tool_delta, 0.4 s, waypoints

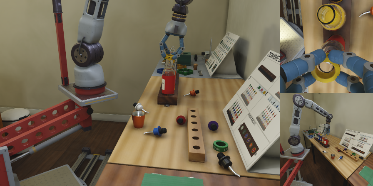R 134 175 1075, -19 98 8, 97 20 -16, 2, tips 20 -8 142, 18 11 144, -18 20 146, -18 -23 147. Base. Camera 400, 0 31 95, 100 1 0

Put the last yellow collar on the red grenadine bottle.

R500499505477495500498t498509496i500479489m500470486r500536483 B500500500
